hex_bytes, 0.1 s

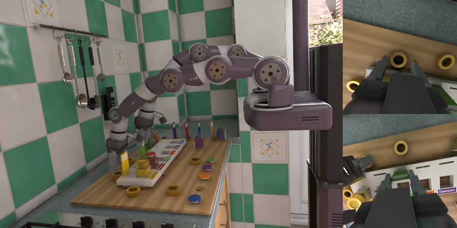R -166 319 1131, -27 96 8, 29 0 96, 49. L -266 378 1019, -19 98 5, 25 0 97, 66. Base. Camera 443, -2 18 98, 100 10 0

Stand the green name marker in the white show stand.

7FC8018057FA7EE81657C8008008008008008004B3800800800
